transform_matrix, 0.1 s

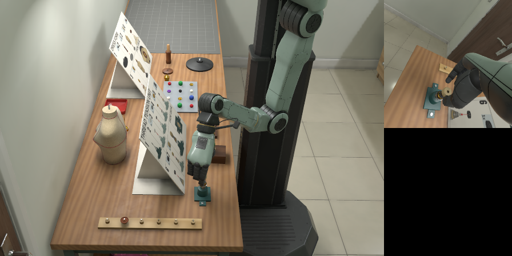R 381 -339 101, 0 0 -100, 94 -34 0, 23, tips 8 24 148, 20 80 150, 8 53 89, -13 48 80. Base. Camera 1486 -428 1163, -79 3 -61, 3 100 2
matrix: 0.338 0.941 -0.002 0.381 0.941 -0.338 -0.001 -0.339 -0.002 -0.002 -1.000 0.101; gripper: 0.023; thumb: 0.008 0.024 0.148; index: 0.020 0.080 0.150; middle: 0.008 0.053 0.089; ring: -0.013 0.048 0.080
base: 0.000 0.000 0.000

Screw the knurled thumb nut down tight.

matrix: 0.343 0.939 0.002 0.369 0.939 -0.343 0.000 -0.338 0.000 0.002 -1.000 0.101; gripper: 0.014; thumb: 0.024 0.034 0.148
base: 0.000 0.000 0.002
